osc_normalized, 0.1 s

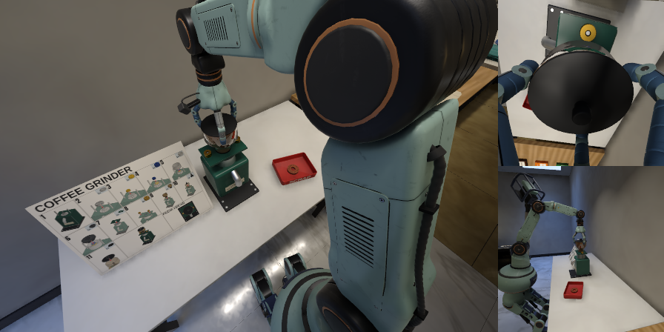R 481 108 1073, 1 0 -100, 100 -8 1, 102, tips 0 -60 147, 48 30 146, -52 32 146. Base. Head -22 53. Camera 45 183 1452, 55 -22 -80, -37 -93 0

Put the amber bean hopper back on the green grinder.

[0.000, -0.002, -0.008, 0.000, 0.000, 0.000, -0.23, 0.000, 0.000, 0.000, 0.000, 0.000, 0.000, 0.000, 0.000, 0.000, 0.000, 0.000, 0.000, 0.000, 0.000]
